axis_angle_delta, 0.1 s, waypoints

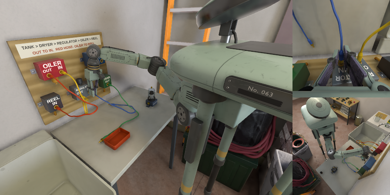R 745 269 181, 7 17 -98, -31 94 14, 13. Base. Camera -76 476 577, 70 -52 -49, -60 -80 -1

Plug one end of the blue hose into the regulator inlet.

position: 1.8 0.7 -0.2; rotation: 0.31 -0.93 -0.19 2.2; gripper: 0.0
base: 0.0 0.0 0.0
